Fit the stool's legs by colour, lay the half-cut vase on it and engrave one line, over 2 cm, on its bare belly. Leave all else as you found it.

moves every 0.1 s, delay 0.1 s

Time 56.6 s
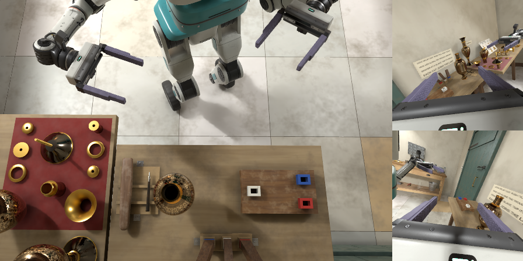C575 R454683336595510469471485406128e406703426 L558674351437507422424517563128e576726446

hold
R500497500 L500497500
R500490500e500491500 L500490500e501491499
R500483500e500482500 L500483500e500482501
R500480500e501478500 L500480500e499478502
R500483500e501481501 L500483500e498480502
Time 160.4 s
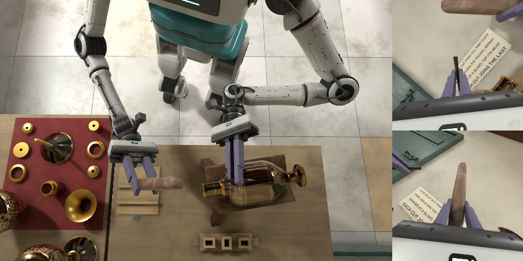C575 R470667256539446426415448494037e413696375 L525673260496477403428568487010e602680330

R554555506500498523500 L505505501
R587585509499496537500
R518516502500499507500
R432433493501503471500
R431434493501503473500
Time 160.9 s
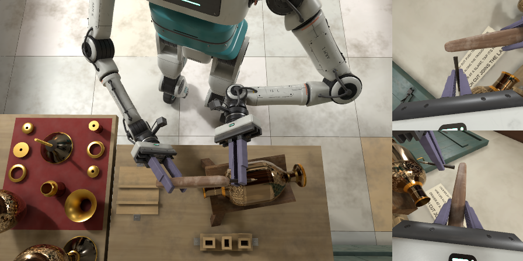C575 R476674257543449426420441494037e415697374 L526674261496477403428568487010e604680331

R484485499500500495500
R554551505500497523500
R587585509500496537500
R518517502500500507500
R433433493500503471500
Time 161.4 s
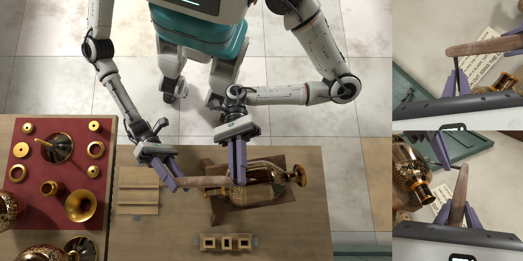C575 R488686258552456427430429493038e419698373 L527674261496477403428569487010e603680331

R428430493500502472500
R477479498500500493500
R549547504501497522500
R586583508500496537500 L500500500
R518517502499500506500 L497497499
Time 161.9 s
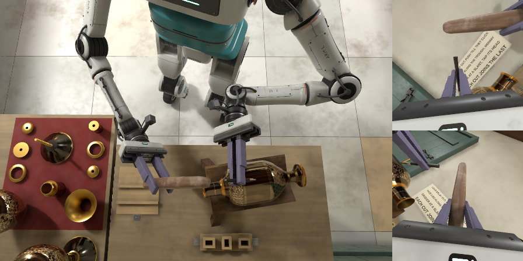C575 R489687258555459427434425492038e418697372 L526674261496477403428568487010e603680331

R432433493500503470500 L494494499
R430432493500502473500 L494494500
R472473499
hold
R502500500500500499500 L501499500
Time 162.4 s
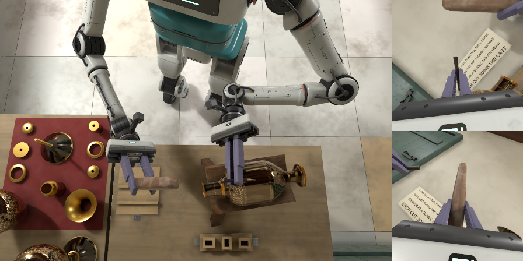C575 R469667256538445426415448494037e412696375 L524673260496477403428568487010e602681330

R500500500500500499500
hold
hold
R501499500499500500500 L503503500499500500500
R511507501498499503500 L506506501
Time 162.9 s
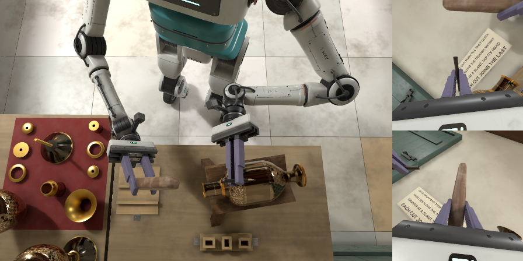C575 R469667256538444426414449495037e413696375 L525673260496477403428568487010e602681330

R557552505499497523500 L505505501
R587584508500496537500
R517517502500500507500
R431432493501503471500
R431434494500502474500
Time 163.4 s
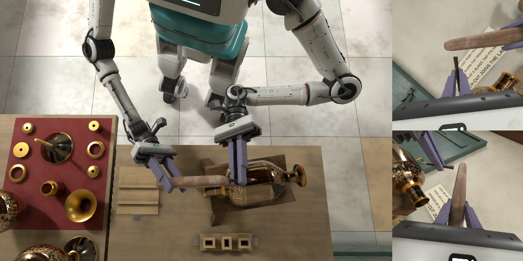C575 R476674257544449426420441494037e415697374 L526674261496476403428568487010e603680331

R485485500499500494500
R556553504499498522500
R588586508499497537500 L501501500
R517517502500500507500
R433433493501503471500
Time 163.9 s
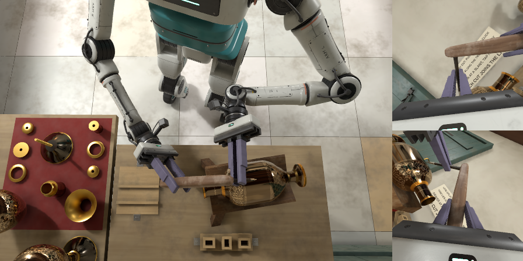C575 R489685258553455428430429494038e419697372 L527674261496476403428568486010e603680331

R429432493501502473500
R479481499500500494500
R550548504500498522500
R586583508500496537500
R518517502500499507500 L498497499
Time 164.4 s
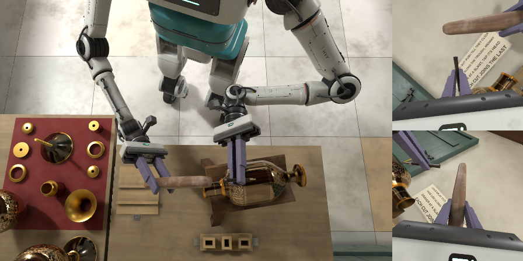C575 R490687258556458428434425493039e419697371 L526674261496477403428568486010e603680331

R432433493501503471500 L494494499
R430433494500502473500 L493493500
R473474499500500490500
R497497499500500498500
hold
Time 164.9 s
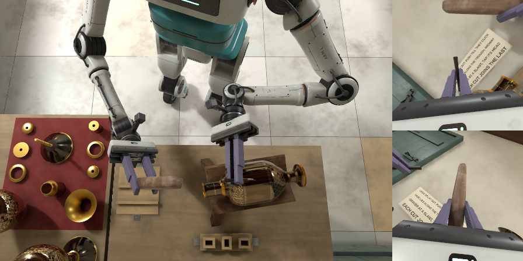C575 R470668256539445426415448494037e413696374 L524673261496477403428568487010e602681330

hold
L503503500
L507507500
hold
R500499500
